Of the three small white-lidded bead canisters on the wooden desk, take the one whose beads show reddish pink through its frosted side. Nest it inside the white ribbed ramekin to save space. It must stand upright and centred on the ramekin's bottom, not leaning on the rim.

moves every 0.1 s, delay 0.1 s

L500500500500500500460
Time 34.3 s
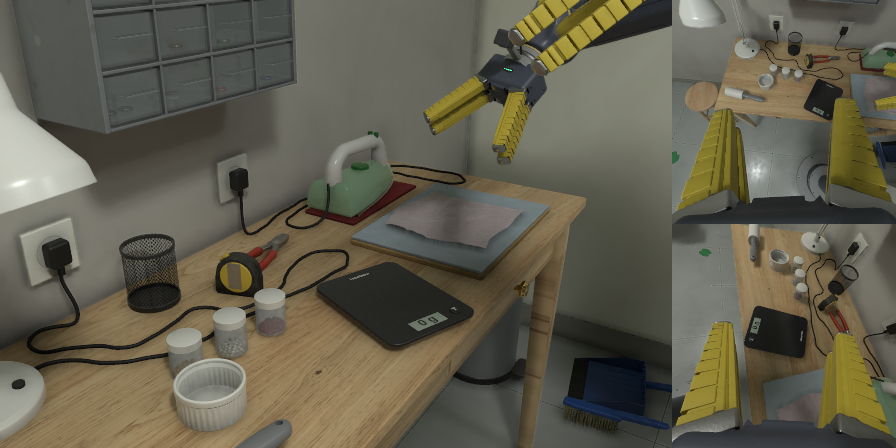C524 R549571485435562456437487576110e616544592 L546521394434565536541491591110e601504291

L497504504500499500460
L493509510500498499460
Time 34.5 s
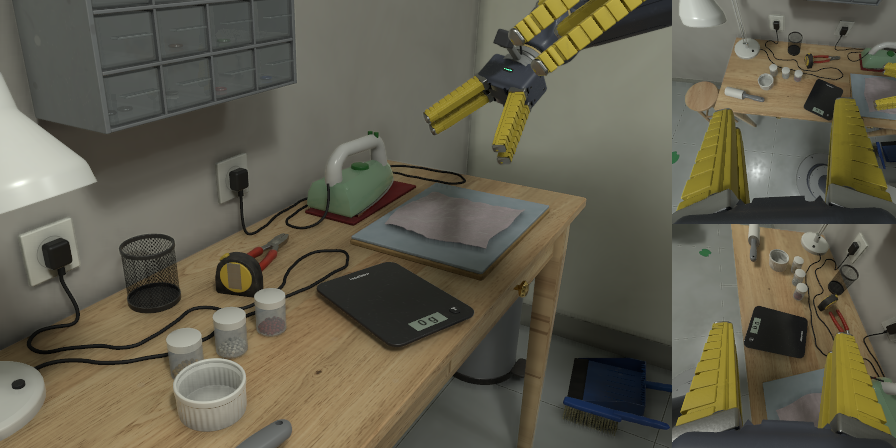C524 R549571485435562456437487576110e616544592 L545521394433565536541491591108e601504291

L488517517499497499460
L484522523499496499461
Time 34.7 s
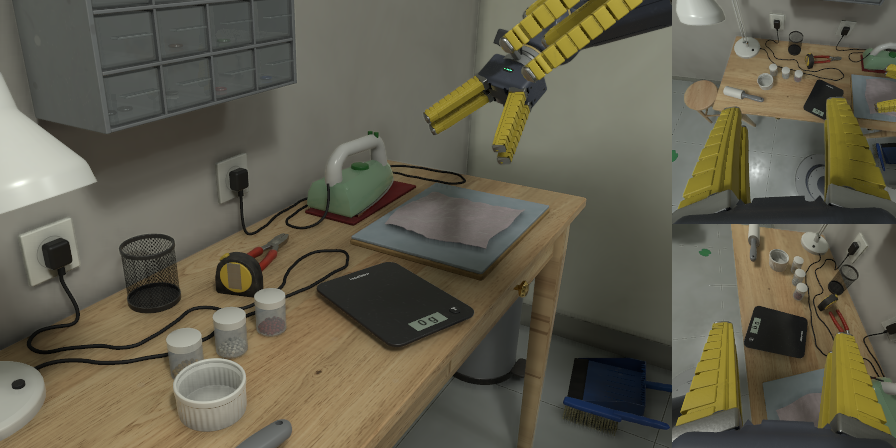C524 R549571485435562456437487576110e616544592 L543524397433566534539491592085e597505294

L479528528499494498500
L475533533499493498500
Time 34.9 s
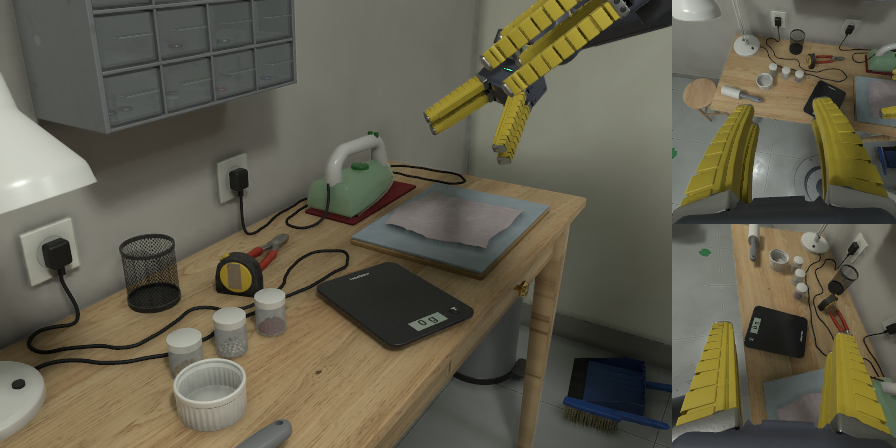C524 R549571485435562456437487576110e616544592 L539530403433567531535491593059e590507301

L473537536498493498500
L473538537498493498500
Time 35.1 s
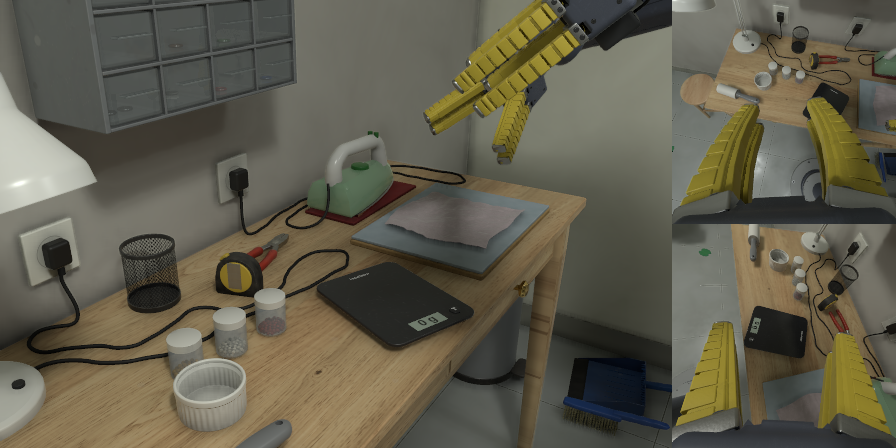C524 R549571485435562456437487576110e616544592 L533538411433569527530492595059e581510310

L472538536498492498500e467512546
L472538536499492498500e470501545
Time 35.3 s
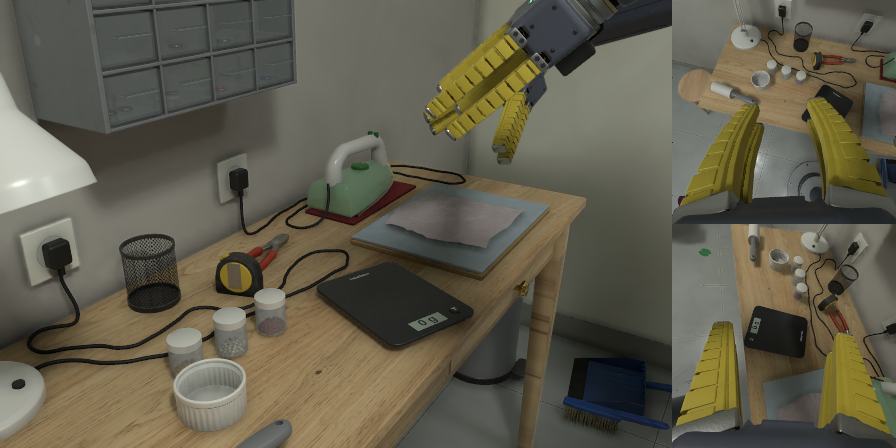C524 R549571485435562456437487576110e616544592 L528545418433570523525493597059e575513319

L471538535499492498500e473490545
L471538533499493498500e476488546
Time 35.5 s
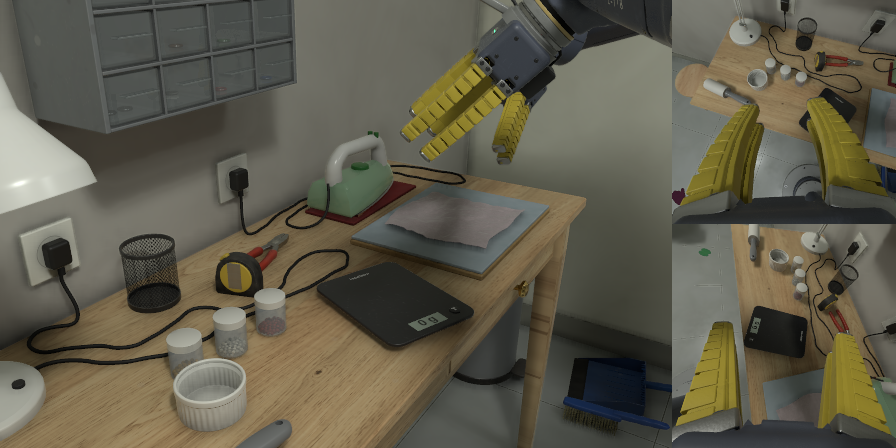C524 R549571485435562456437487576110e616544592 L522553425433572518519493598059e569511329

L471539533499493498500e478494548
L471540532499493498500e480504549
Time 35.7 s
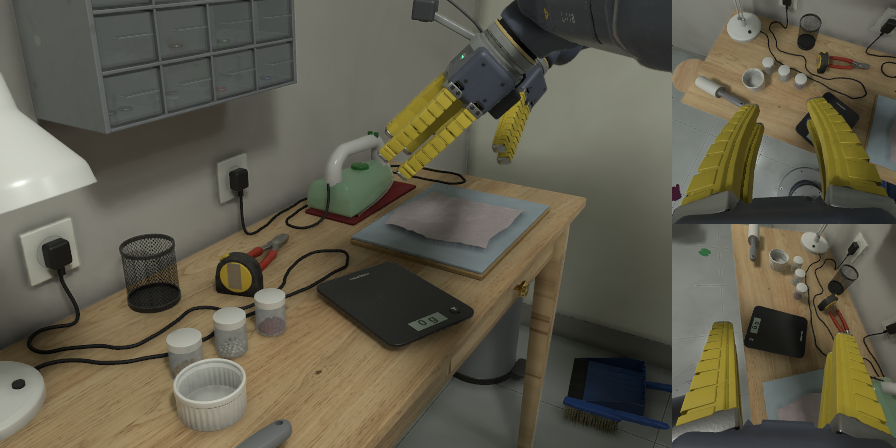C524 R549571485435562456437487576110e616544592 L516562432433573514514494599059e564510339

L470540532498493498500e483509550
L470541530498493497500e485505552
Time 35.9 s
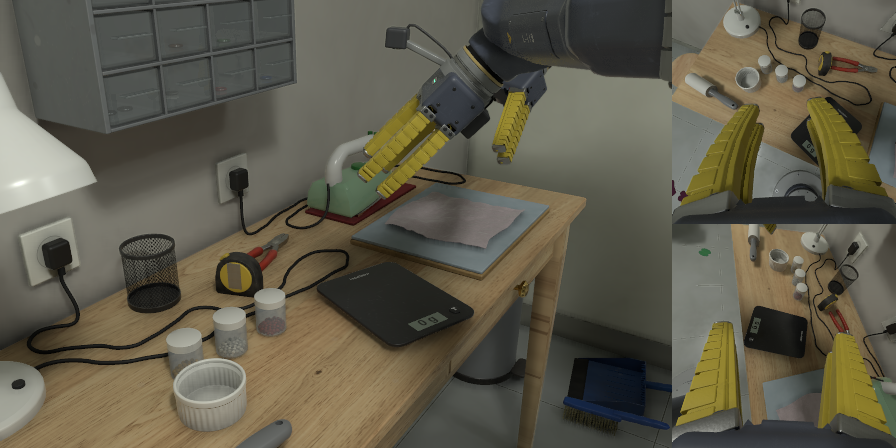C524 R549571485435562456437487576110e616544592 L510570439433574510509495599059e561512349

L469542529499492497500e487499554
L468542527499492498500e490496556
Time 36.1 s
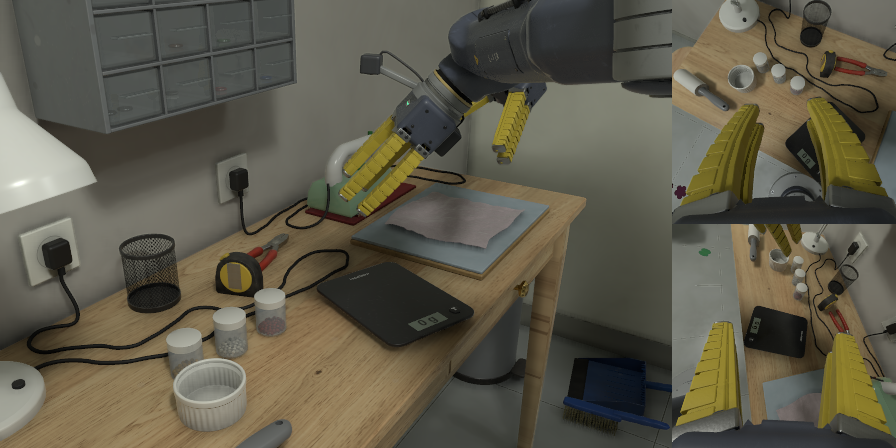C524 R549571485435562456437487576110e616544592 L504579445435576505503496600059e558512360

L468542525499493498500e493502556
L467542523499493498500e497514554
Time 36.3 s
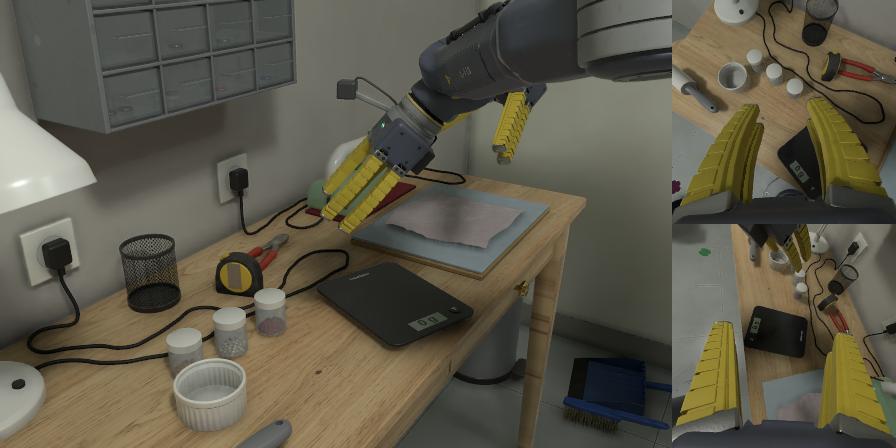C524 R549571485435562456437487576110e616544592 L497587451436577501498497600059e557512372

L468542518499493498500e500520550
L470540514499494498500e503526545
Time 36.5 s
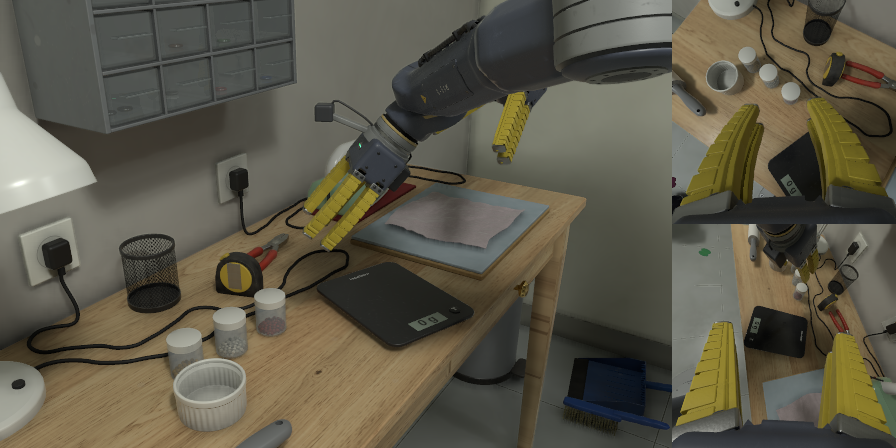C524 R549571485435562456437487576110e616544592 L490596455437578497493499600059e557516383

L473534509499495499500e505528536
L478528504500495499500
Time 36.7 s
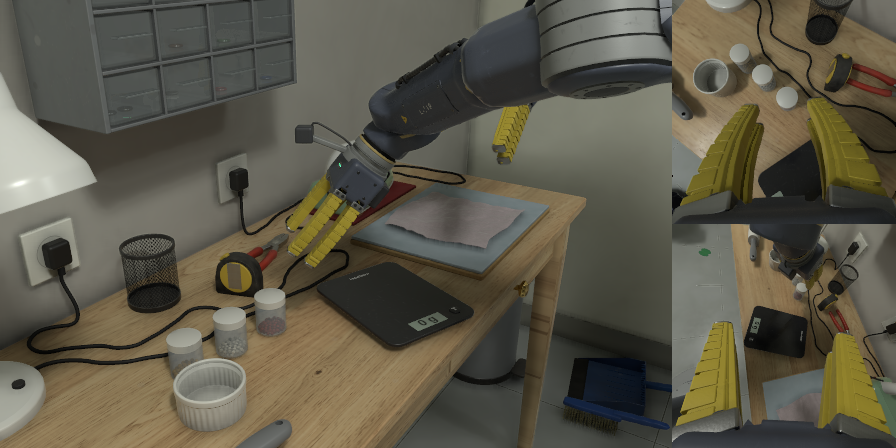C524 R549571485435562456437487576110e616544592 L485604457438578493489500599059e558522391

L483521501500496499500
L489514499
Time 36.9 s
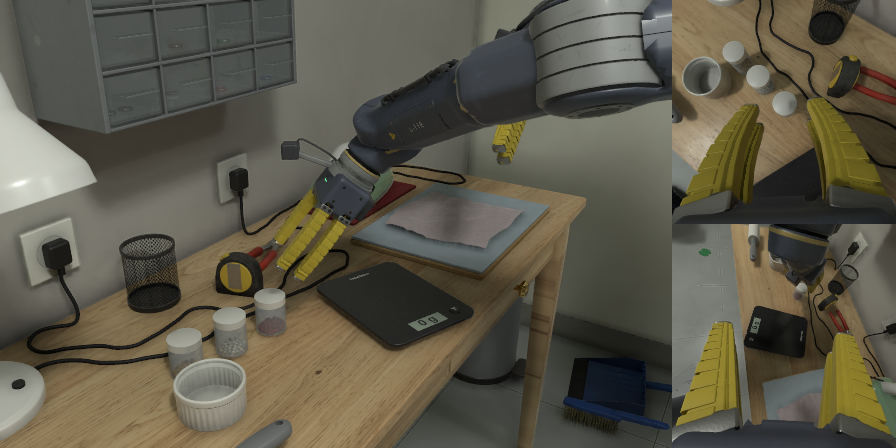C524 R549571485435562456437487576110e616544592 L481608457439579491486500599059e559527396

L494508499
hold
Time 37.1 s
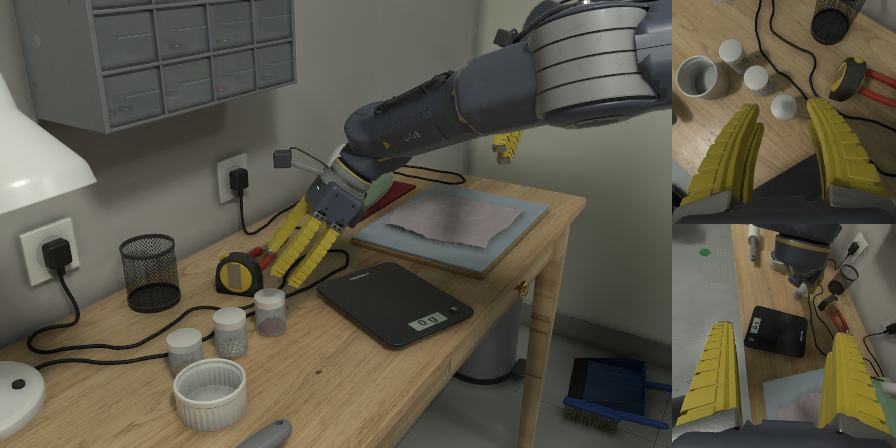C524 R549571485435562456437487576110e616544592 L480610457439579491485500599059e560529397

L499501500
hold
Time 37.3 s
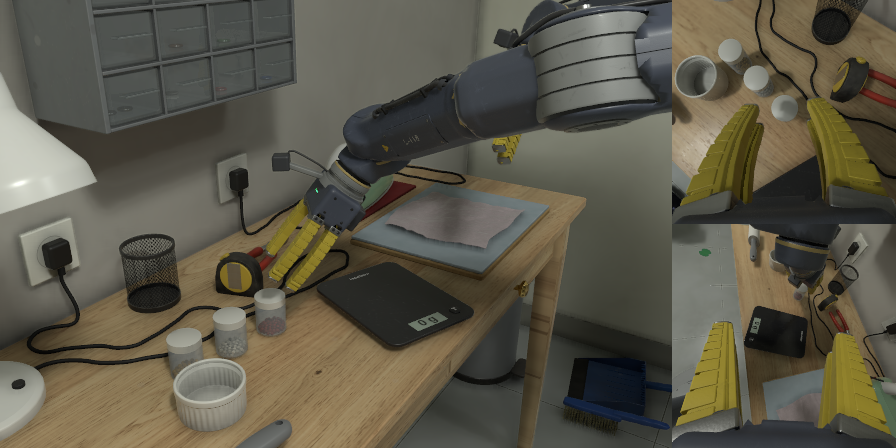C524 R549571485435562456437487576110e616544592 L480610457439579491485500599059e560529397

hold
hold
L495505500500499500500
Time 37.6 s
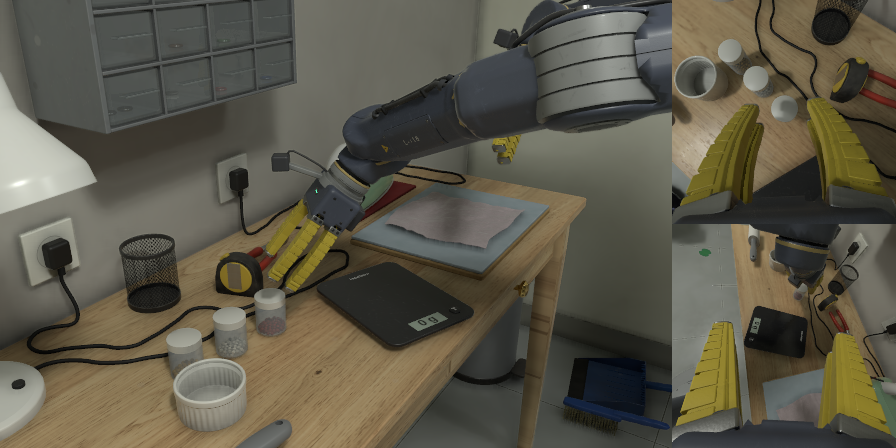C524 R549571485435562456437487576110e616544592 L479611457439579491486500599059e560529397

L490512499
L486518499
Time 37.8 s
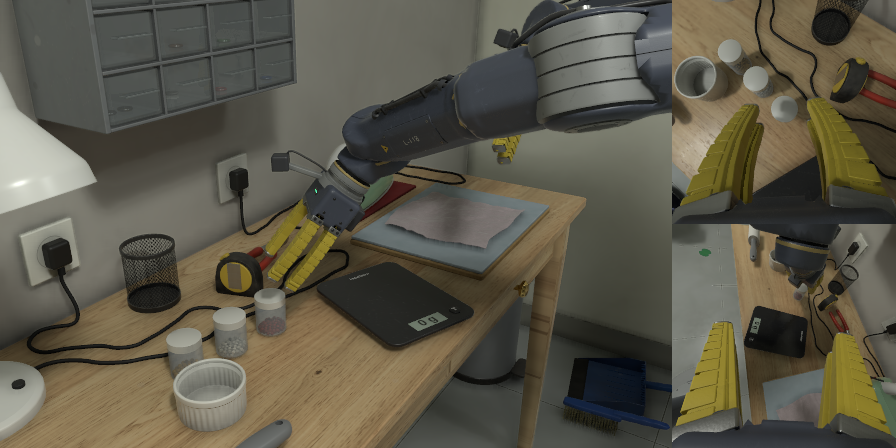C524 R549571485435562456437487576110e616544592 L478612457439579491485500599059e561532399

L484521497
L485519497
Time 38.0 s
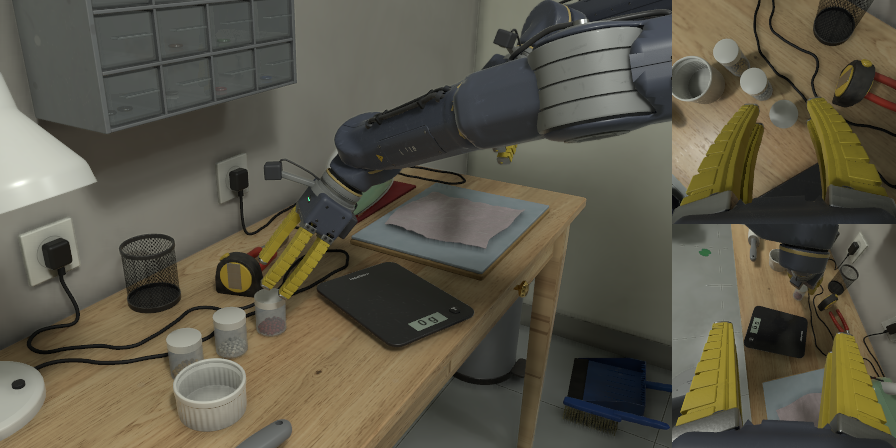C524 R549571485435562456437487576110e616544592 L475616457440579491485500599059e563536403

L489516498500500501480
L493509499
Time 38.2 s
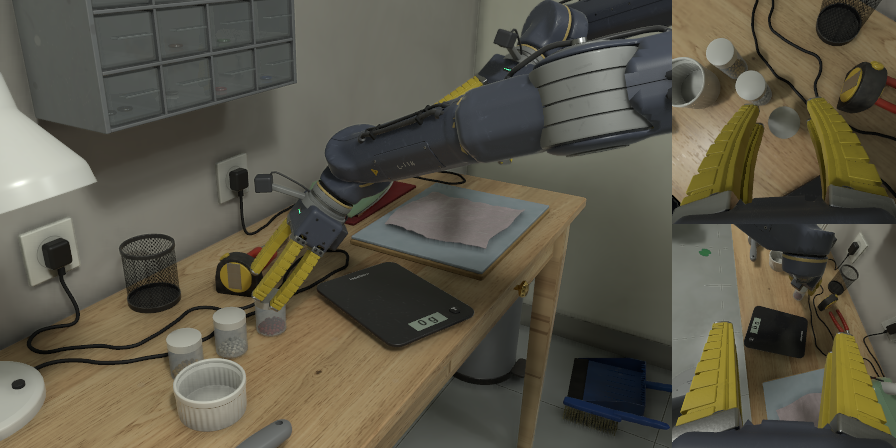C524 R549571485435562456437487576110e616544592 L472620456440579491485500599059e565540407

L495505499
hold
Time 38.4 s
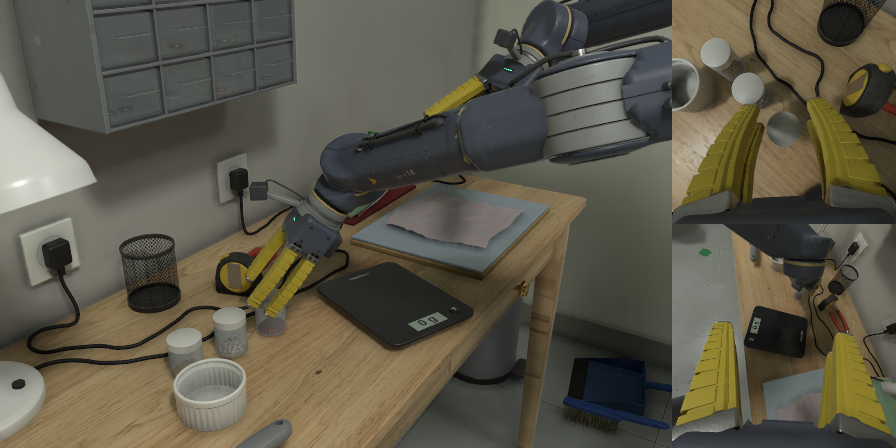C524 R549571485435562456437487576110e616544592 L471621456439579491484500599054e565541408

hold
L500501500
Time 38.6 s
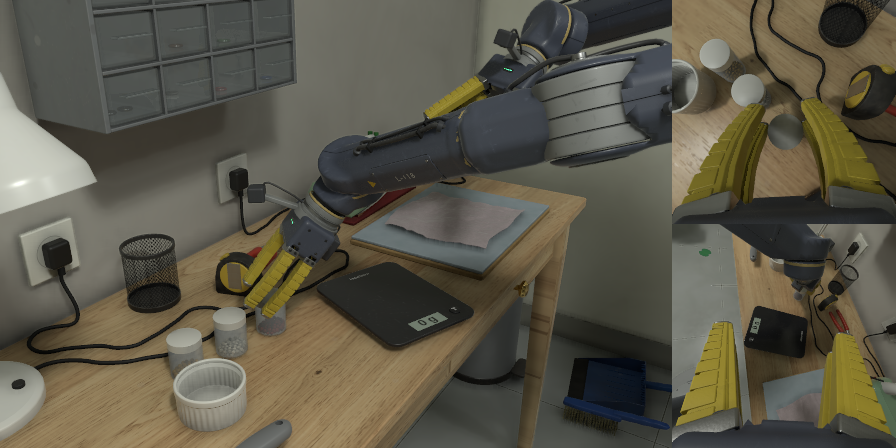C524 R549571485435562456437487576110e616544592 L470621456439579491485500599043e565541408

hold
L500501500500500500494
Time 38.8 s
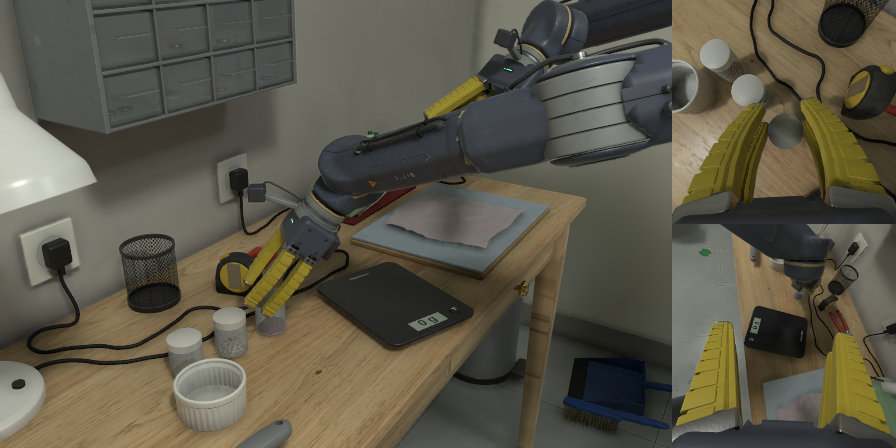C524 R549571485435562456437487576110e616544592 L470621456439579491485500599043e565541408

hold
hold
hold
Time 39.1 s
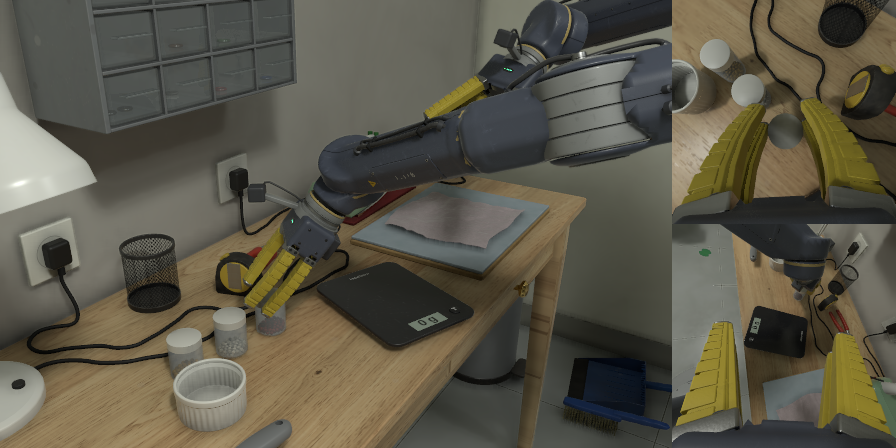C524 R549571485435562456437487576110e616544592 L470621456439579491485500599043e565541408

hold
hold
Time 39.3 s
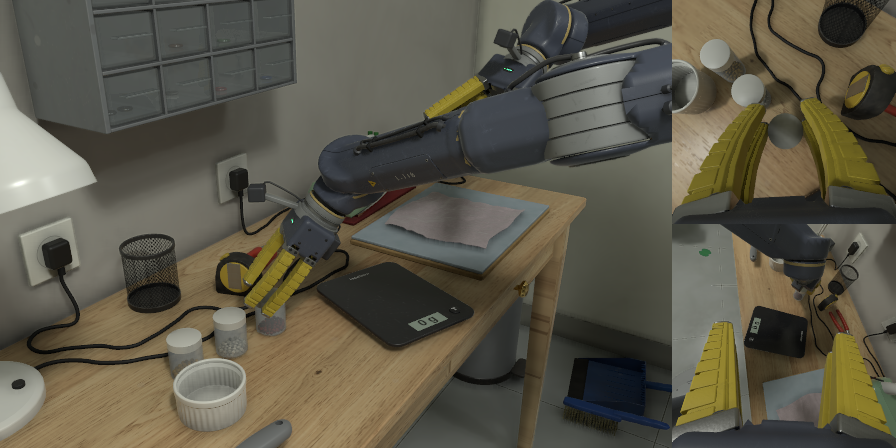C524 R549571485435562456437487576110e616544592 L470621456439579491485500599043e565541408

hold
L500495500500501500500
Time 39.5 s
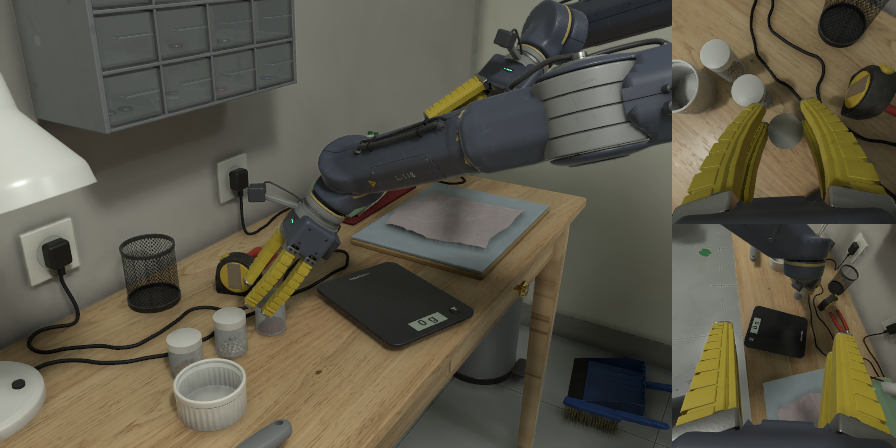C524 R549571485435562456437487576110e616544592 L470621456439579491485500599043e565541408

L499487499
L498477496500502500500
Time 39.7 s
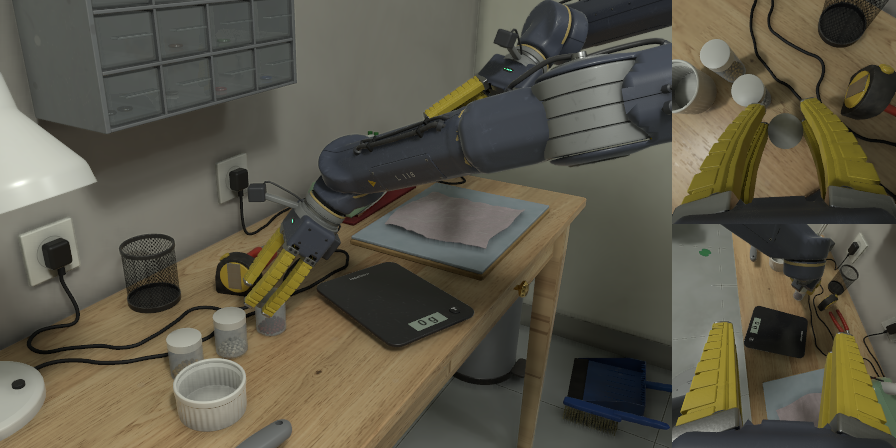C524 R549571485435562456437487576110e616544592 L470620456439579491485500599043e564540406

L498472493500503500500
L495467486500505500500
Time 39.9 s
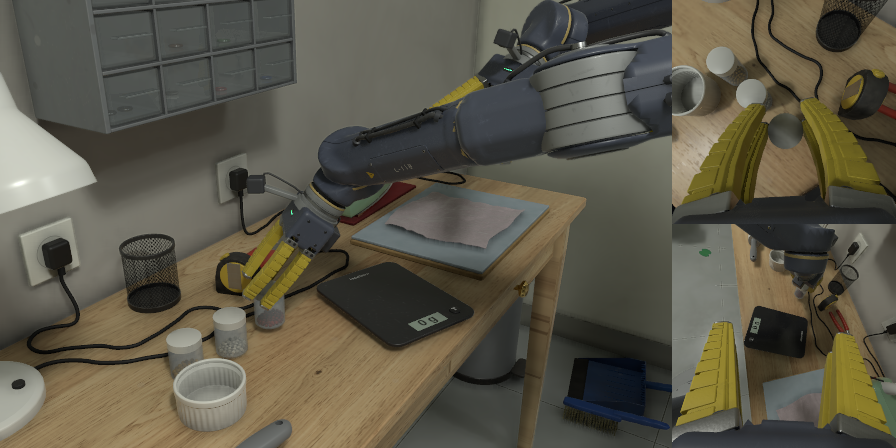C524 R549571485435562456437487576110e616544592 L470615455439578492487500599043e562535402

L493464478500505499500
L490464468500505499500
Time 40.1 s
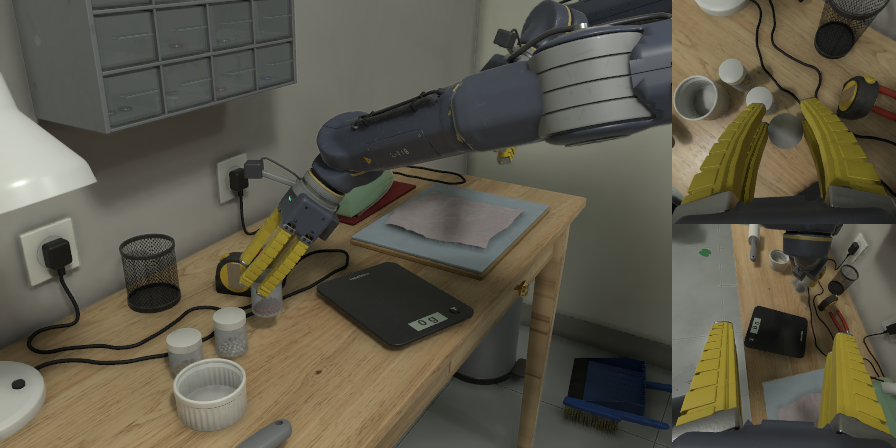C524 R549571485435562456437487576110e616544592 L469608452438578494490500600043e559529394

L488469461500506499500
L486476455500506500500
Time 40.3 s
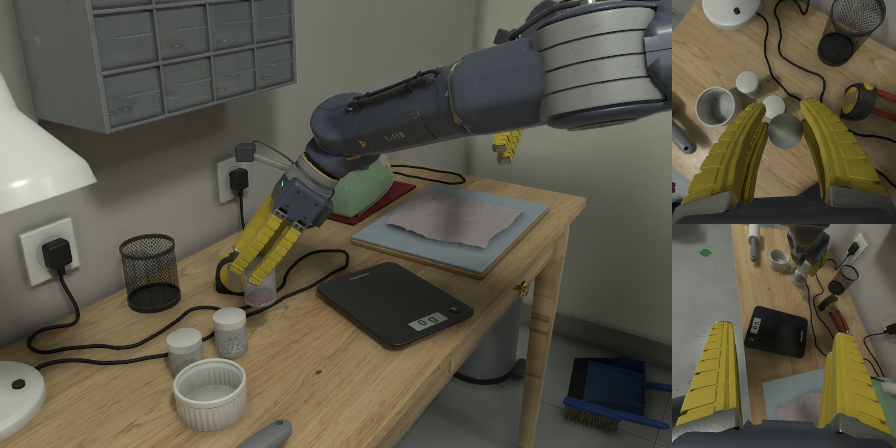C524 R549571485435562456437487576110e616544592 L467601445438579496494500600043e558524385

L485484453500506500500
L485493451500506500500
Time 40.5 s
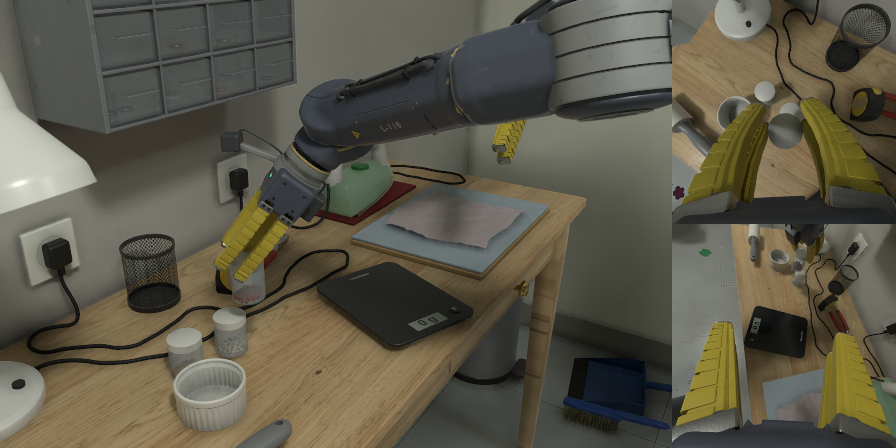C524 R549571485435562456437487576110e616544592 L464597436438579499498500600043e557522376

L485501451500506500500
L487510456501505500500
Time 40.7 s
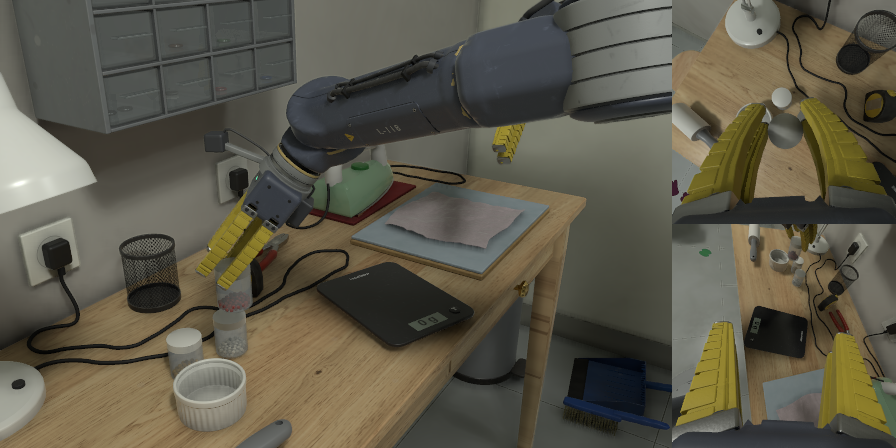C524 R549571485435562456437487576110e616544592 L461595426439579501503501600043e558522368

L489516464500505500500
L492520475500504500500
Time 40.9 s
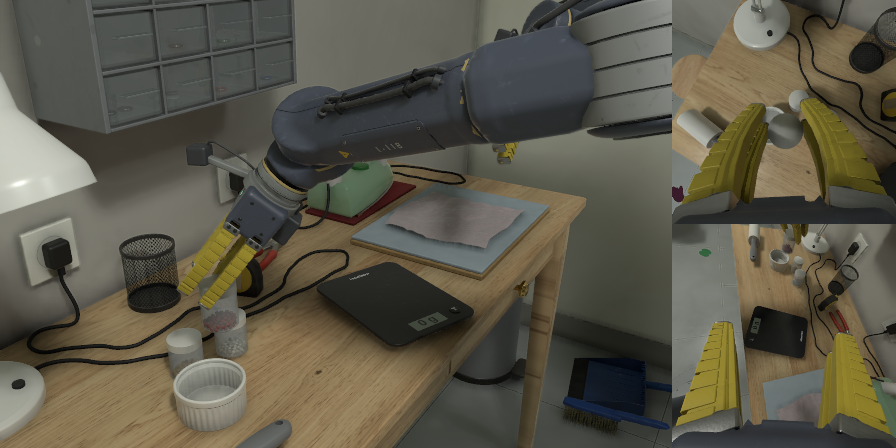C524 R549571485435562456437487576110e616544592 L458598417439579504506500600043e559525364

L495521484500503500500
L498517493500502501500
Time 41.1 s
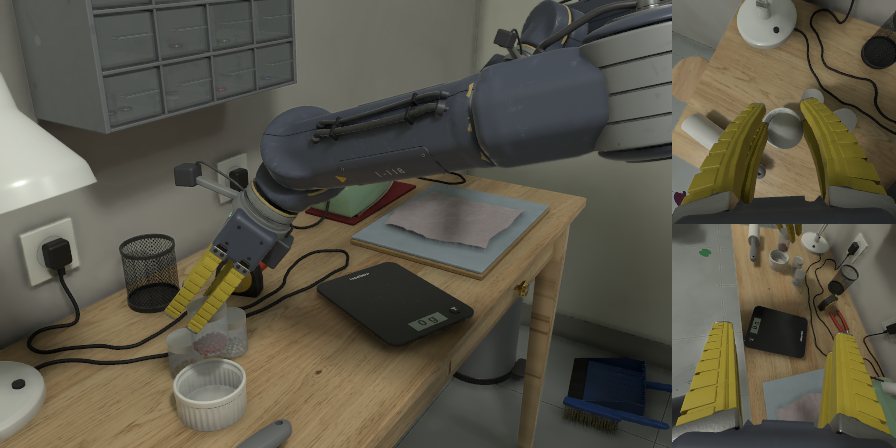C524 R549571485435562456437487576110e616544592 L456602412439579506509500600043e560528362

L499513497
L500506499500501500500
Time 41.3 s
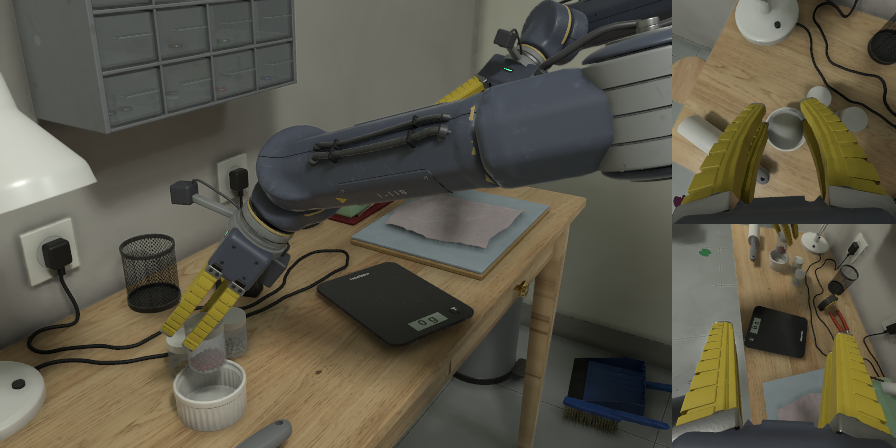C524 R549571485435562456437487576110e616544592 L456606411439579506511500599043e560530362

L500502500
L500500500
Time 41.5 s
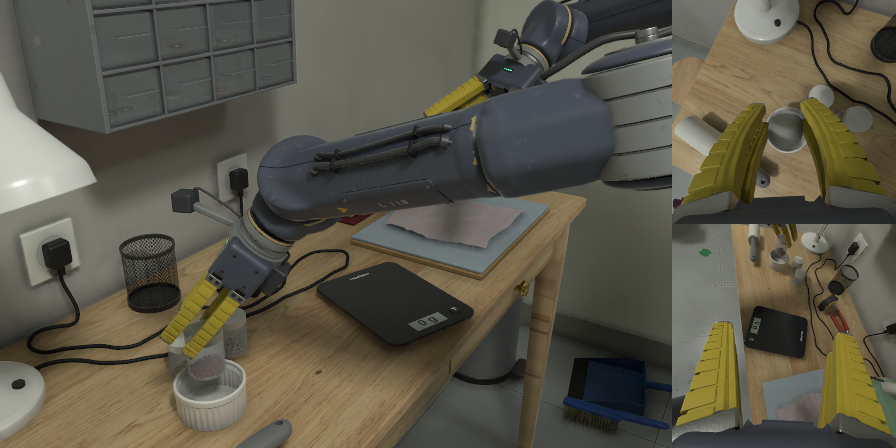C524 R549571485435562456437487576110e616544592 L456607411439579507511500599043e560531362

hold
hold
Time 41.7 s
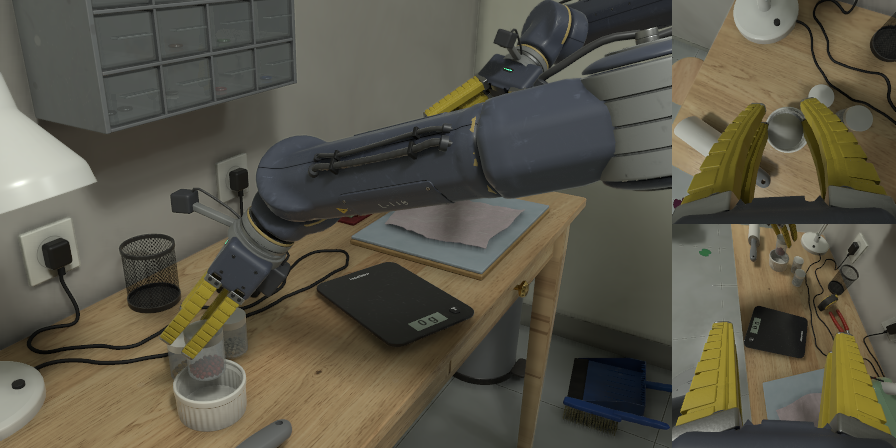C524 R549571485435562456437487576110e616544592 L456607411439579507511500599043e560531363

L501505500
L501511500
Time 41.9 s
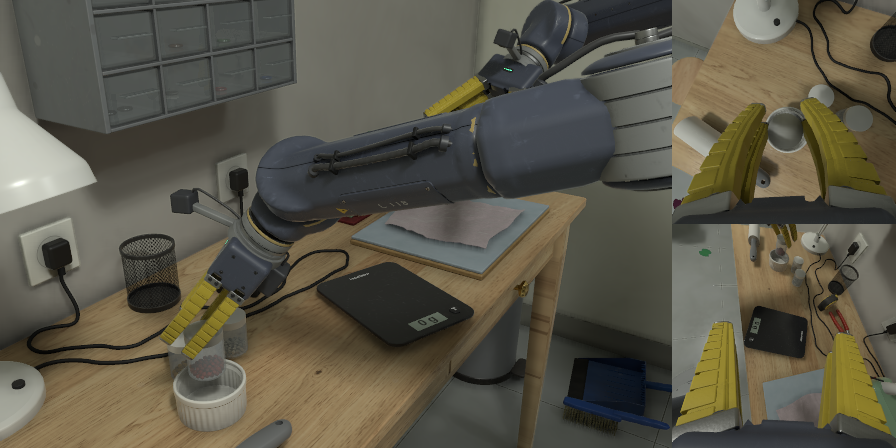C524 R549571485435562456437487576110e616544592 L456607411439579507511500599043e560531363

L501517500
L500518500
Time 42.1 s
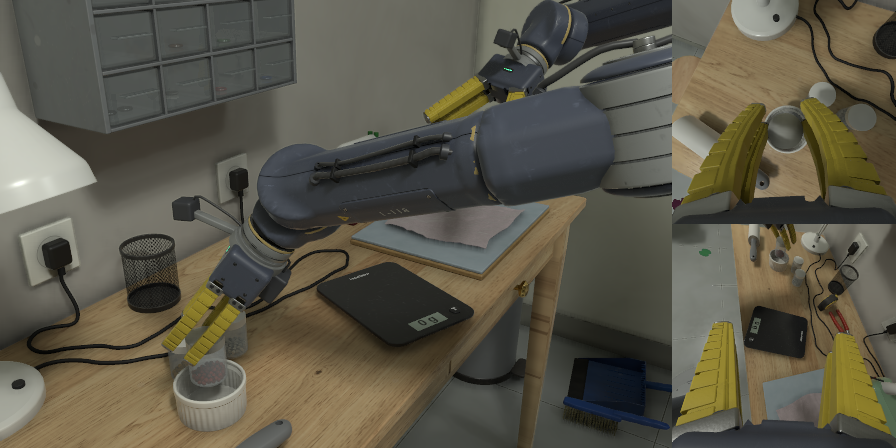C524 R549571485435562456437487576110e616544592 L456611411439579507511500599043e560533364

L500518500
L500517500
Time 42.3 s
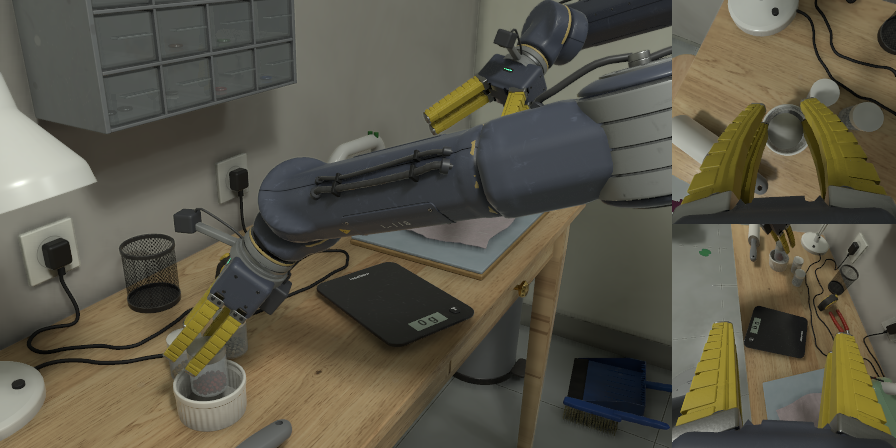C524 R549571485435562456437487576110e616544592 L456615411439579507511500599043e561536365

L500514500
L500511500
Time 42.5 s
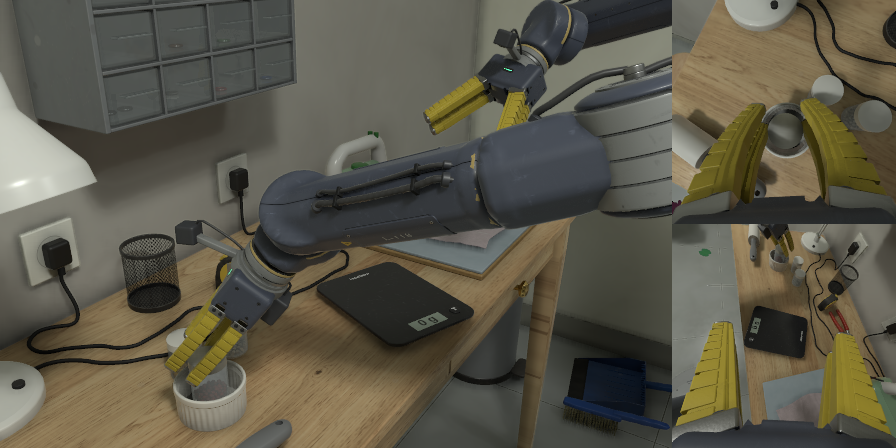C524 R549571485435562456437487576110e616544592 L456618411439579507511500599043e561538367

L500507500
L500503500
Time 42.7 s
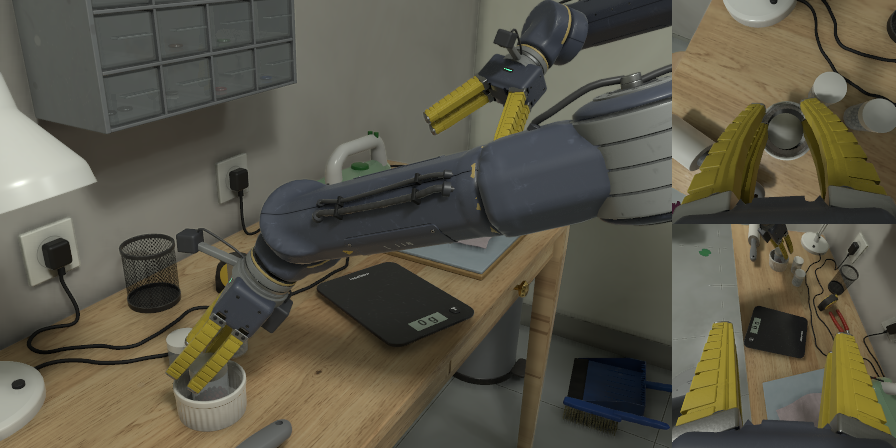C524 R549571485435562456437487576110e616544592 L456619411439579507511500599043e562540367

L500501500
hold
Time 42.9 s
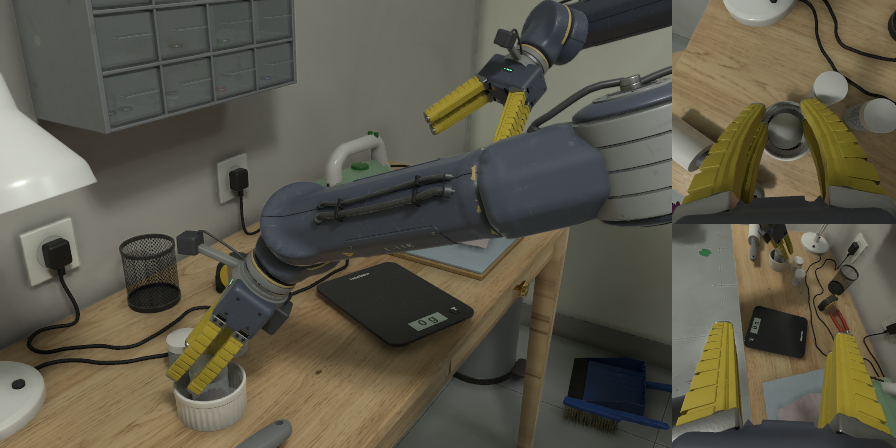C524 R549571485435562456437487576110e616544592 L456619411439579507511500599043e562540368

hold
L500501500500500500521
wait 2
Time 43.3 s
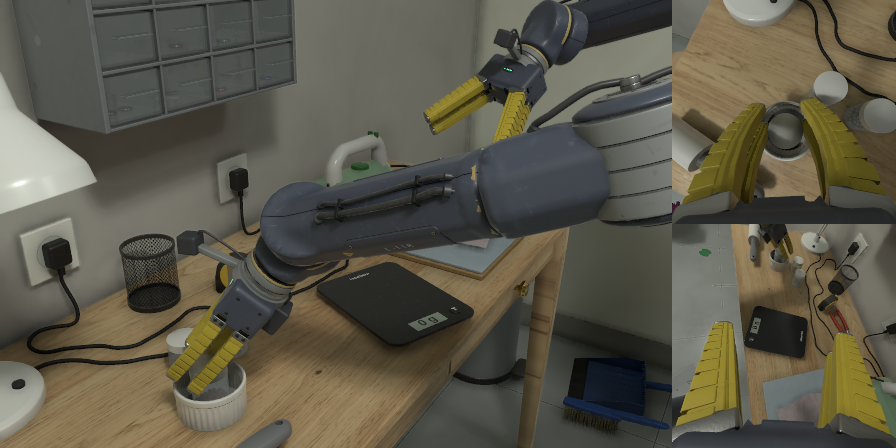C524 R549571485435562456437487576110e616544592 L456619411439579507511500599043e562540368

hold
hold
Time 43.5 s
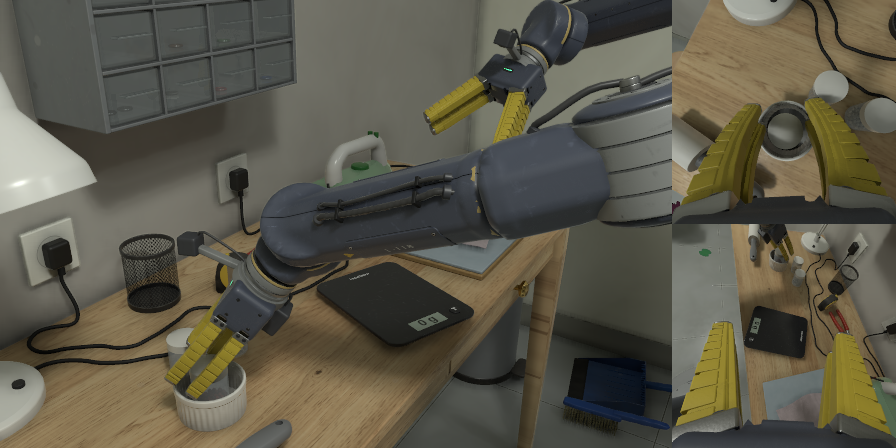C524 R549571485435562456437487576110e616544592 L456620411439579507511500599065e562540368

hold
L501497500
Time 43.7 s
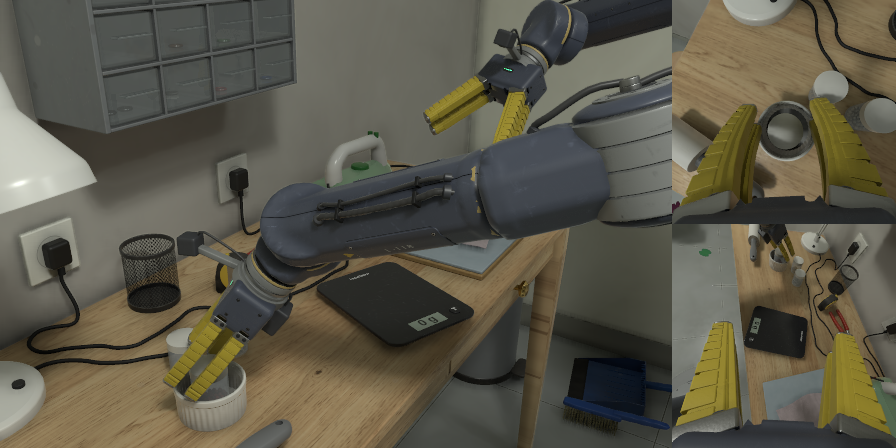C524 R549571485435562456437487576110e616544592 L456620411439579507511500599065e562540368

L502492500
L503484499e497484490
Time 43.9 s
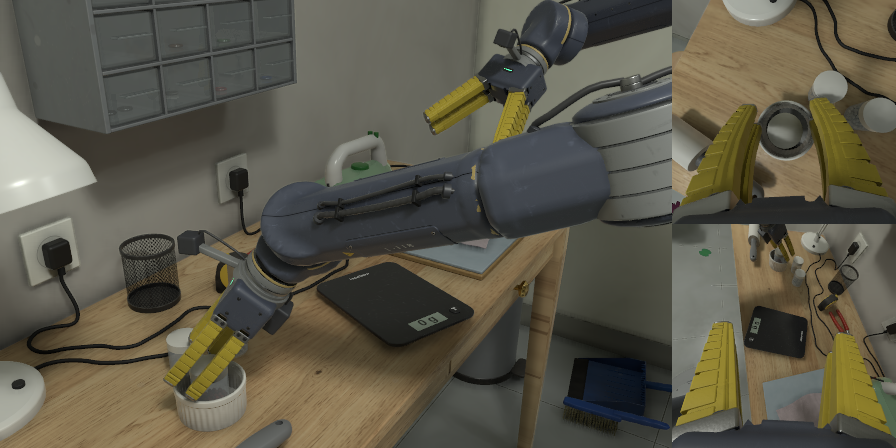C524 R549571485435562456437487576110e616544592 L457618411439579507511500599065e562539366

L506477499
L510471498
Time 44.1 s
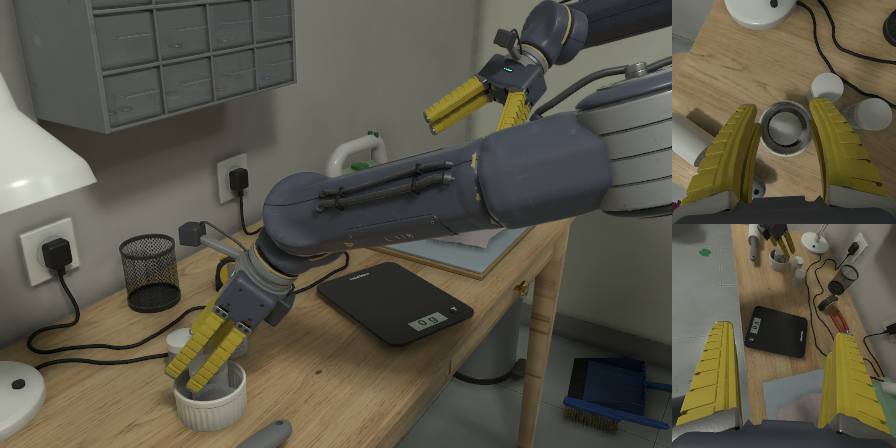C524 R549571485435562456437487576110e616544592 L458614411439579507511500599065e561534363

L515467498
L518468498
